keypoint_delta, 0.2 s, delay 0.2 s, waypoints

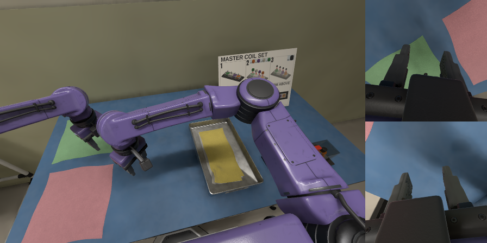R -156 490 217, 0 100 0, 53 0 85, 50. L -309 491 311, 0 100 0, -53 0 -85, 50. Base. Head -12 50. Camera 603, 0 77 64, 100 0 0

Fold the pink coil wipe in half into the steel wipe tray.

R500500500 L500500499500500500500500500 B500500638
